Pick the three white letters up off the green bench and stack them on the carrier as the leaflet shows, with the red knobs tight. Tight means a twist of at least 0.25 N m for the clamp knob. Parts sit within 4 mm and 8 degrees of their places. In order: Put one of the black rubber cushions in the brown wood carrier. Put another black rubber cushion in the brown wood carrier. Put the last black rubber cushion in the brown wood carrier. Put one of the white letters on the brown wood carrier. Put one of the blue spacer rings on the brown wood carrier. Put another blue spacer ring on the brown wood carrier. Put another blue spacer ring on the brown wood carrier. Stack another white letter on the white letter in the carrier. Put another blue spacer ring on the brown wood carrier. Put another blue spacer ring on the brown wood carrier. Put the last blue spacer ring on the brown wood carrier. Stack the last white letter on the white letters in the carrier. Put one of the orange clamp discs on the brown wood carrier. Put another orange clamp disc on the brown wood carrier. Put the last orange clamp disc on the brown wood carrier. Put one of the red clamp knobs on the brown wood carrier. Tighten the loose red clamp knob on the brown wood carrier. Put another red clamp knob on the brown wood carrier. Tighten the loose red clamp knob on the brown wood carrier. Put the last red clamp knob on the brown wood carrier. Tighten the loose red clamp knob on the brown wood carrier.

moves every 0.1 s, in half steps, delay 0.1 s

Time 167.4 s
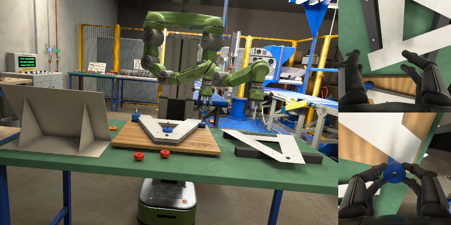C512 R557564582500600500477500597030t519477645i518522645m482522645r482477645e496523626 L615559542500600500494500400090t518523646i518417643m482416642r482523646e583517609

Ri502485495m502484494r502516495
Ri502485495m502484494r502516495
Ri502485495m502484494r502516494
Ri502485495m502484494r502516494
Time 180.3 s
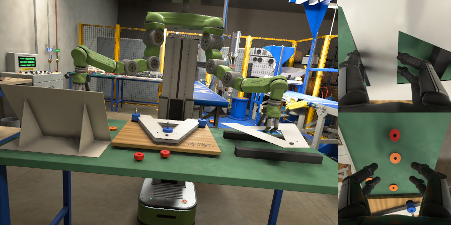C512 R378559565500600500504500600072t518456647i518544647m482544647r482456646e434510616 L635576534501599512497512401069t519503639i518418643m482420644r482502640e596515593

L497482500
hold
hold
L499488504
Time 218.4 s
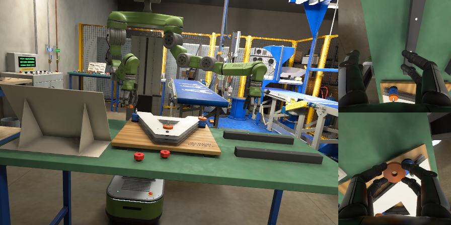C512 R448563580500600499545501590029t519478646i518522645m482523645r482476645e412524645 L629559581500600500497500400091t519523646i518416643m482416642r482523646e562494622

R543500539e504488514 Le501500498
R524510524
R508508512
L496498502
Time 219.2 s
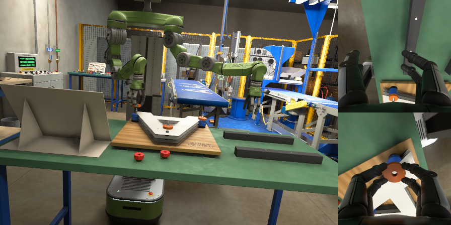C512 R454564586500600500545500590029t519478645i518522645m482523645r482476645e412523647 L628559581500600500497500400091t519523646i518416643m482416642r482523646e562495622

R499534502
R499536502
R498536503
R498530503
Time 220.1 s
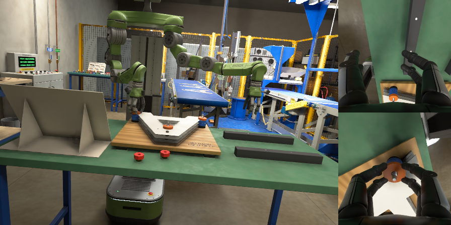C512 R455575586500600500545500590029t519478646i518522645m482523645r482476646e412529648 L628559581500600500497500400091t519523646i518416643m482416642r482523646e562495622

Rt500499500i500501500m500501500r500499500
R498496503t500499500i500501500m500501500r500499500
R498486503t500498500i500502500m500502500r500499500
R497472500t500498500i500502500m500502500r500498500
R494452501498498499500t500494500i500506500m500506500r500495500
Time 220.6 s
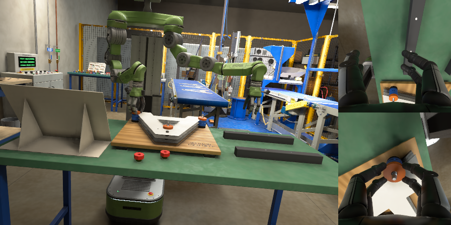C512 R455574586500600500545500590033t519475646i518525646m482525646r482474646e412528648 L628559581500600500497500400091t519523646i518416643m482416642r482523646e562495622

R488440498500496500500t499486500i500514500m500513500r500487500
R469454493500492500500i500514501m500513501
R446478485500488500500t499491501i500510501
R421496478500482500500r500496501
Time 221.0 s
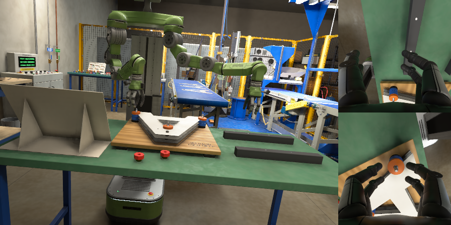C512 R452564585501600499542500591056t519463646i518536646m482535646r482464646e411523648 L628559581500600500497500400091t519523646i518416643m482416642r482523646e562494622

R403506474502478501500i500501500
R396514470500476503500
R396520470499476502500
R394522472499476502500
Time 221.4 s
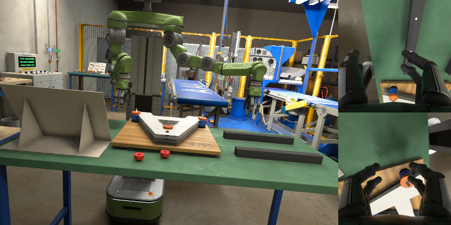C512 R433565578501600500527499596064t518460647i518540647m482539647r482460647e407522649 L628559581500600500497500400091t519523646i518416643m482416642r482523646e562494622

R393522476499476502500
R393520481499476502500
R390520484499474502500
R390520487499474502500
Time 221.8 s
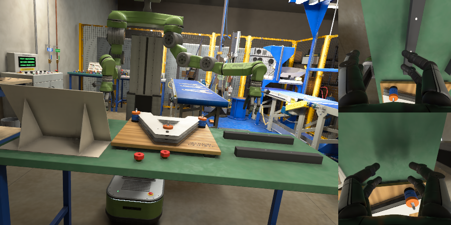C512 R410569573501600500509499600064t518460647i518540647m482539647r482460647e404522648 L628559581500600500497500400091t519523646i518416643m482416642r482523646e562494622

R391518489499476502500
R392516491499476502500
R389516491498476503500
R390518494498476503500
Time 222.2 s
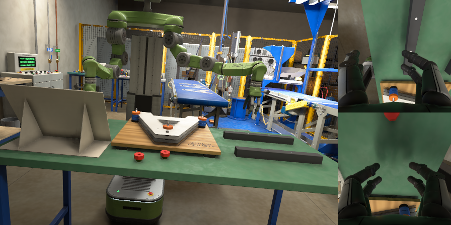C512 R387573570502600501491500600064t518460647i518540647m482539647r482460647e400522644 L628559581500600500497500400091t519523646i518416643m482416642r482523646e562494622

R393518494500476503500
R398516493500478503500
R410518494499482502500
R440520495499488502500
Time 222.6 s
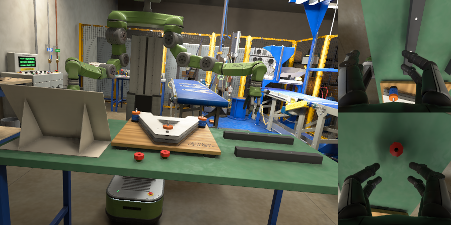C512 R364577568501600501473499596064t518460647i518540647m482539647r482460647e393521638 L628559581500600500497500400091t519523646i518416643m482416642r482523646e563494622

R468522498
R489514501
hold
hold
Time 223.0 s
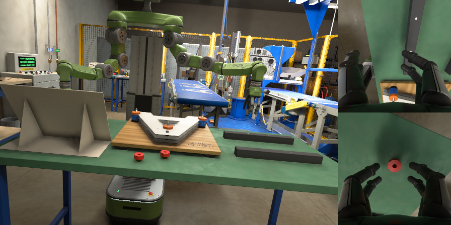C512 R356581567501600501468500595064t518460647i518540647m482539647r482460647e390521635 L628559581500600500497500400091t519523646i518416643m482416642r482523646e563494622

R498510503t500506500i500494500m500494500r500505500
R498522503t500511500i500489500m500489500r500511500
R498538503t500512500i500488500m500488500r500512500
R499546502t500513500i500488500m500488500r500512500
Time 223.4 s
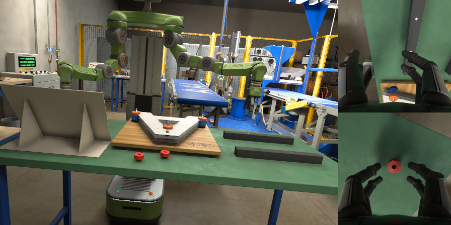C512 R356584567500600501468499595054t518465647i518535647m482535647r482464647e390522636 L628559581500600500497500400091t519523646i518416643m482416642r482523646e563494622

R499540502t500513500i500488500m500488500r500513500
R499528502t500513500i500488500m500488500r500513500
Rt500506500i500489500m500493500r500508500
R499504502i500494500m500498500r500507500
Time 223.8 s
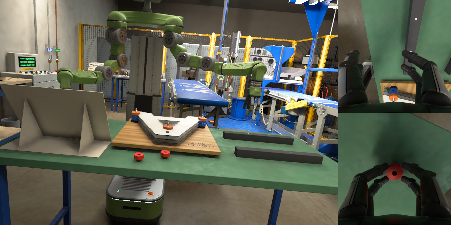C512 R356592567500600501468499595024t518481647i518521647m482521647r482479647e390525636 L628559581500600500497500400091t519523646i518416643m482416642r482523646e563494622

Rt500505498i500496498m500494498r500506498
Rt500510496i500489495m500486495r500513495
Rt500515494i500481492m500479492r500520491
Rt500515494i500480491m500479491r500520491
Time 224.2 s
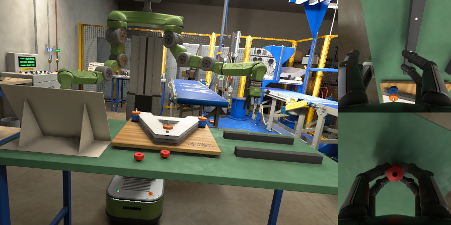C512 R356593567500600500469500595018t518484647i518518647m482519647r482483647e390525636 L628559581500600500497500400091t519523646i518416643m482416642r482523646e563494622

Ri500481492
Rr500518492
Rm500481492
hold
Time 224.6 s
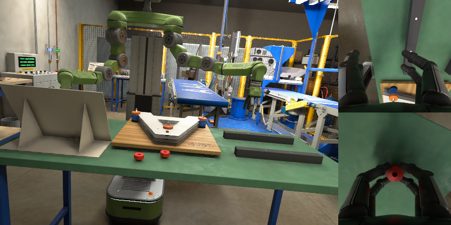C512 R356593567500600500468500595016t519485646i518517646m482517646r482484646e390525636 L628559581500600500497500400091t519523646i518416643m482416642r482523646e563494622

R498496503
R498486503
R499474502498498499500
R503456502500494500500
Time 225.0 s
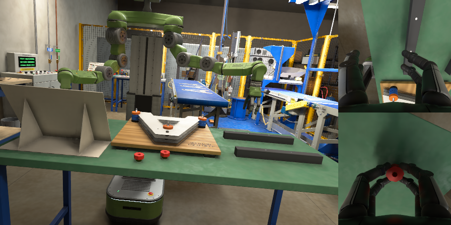C512 R356591567500600500468500595016t519485646i518517646m482517646r482484646e390525636 L628559581500600500497500400091t519523646i518416643m482416642r482523646e563494622

R512442504500490500500
R537448504500480500500
R565464506500470500500
R586474507501462498500
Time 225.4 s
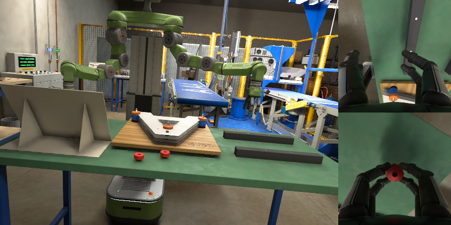C512 R362580567500600500458500591016t519485646i518517646m482517646r482484646e392522638 L628559581500600500497500400091t519523646i518416643m482416642r482523646e563494622

R599476510501456498500
R604476511500452500500
R602476510501452498500
R602478510501450498500
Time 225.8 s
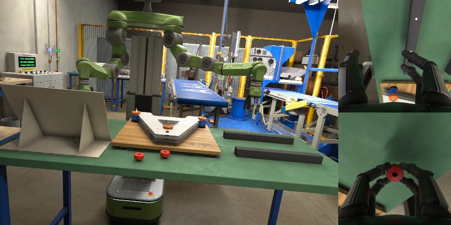C512 R383575569499600499430500572016t519485646i518517646m482517646r482484646e399521644 L628559581500600500497500400091t519523646i518416643m482416642r482523646e563494622

R604476511500450497500
R604476514500452497500
R603474516501452498500
R600472519501452498500
